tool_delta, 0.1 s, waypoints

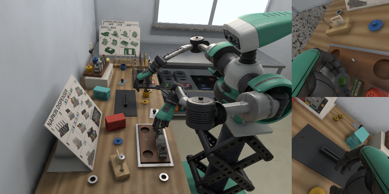R 17 641 1114, 0 100 0, -100 0 -7, 30, tips 15 24 124, 24 69 126, 6 69 125, -10 40 66, -22 39 59. L 114 666 775, -2 100 1, 58 0 81, 31, tips 15 -23 124, 24 -69 125, 6 -70 125, -10 -43 56, -22 -42 51. Base. Camera 751, 4 53 85, 100 -7 0

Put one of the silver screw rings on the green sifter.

R501501500500500500501t500499500i501500500m500500500r500499500l501500500 L501499502499500567485t501482495i499509498m500509497r500500500l500500500 B500500500
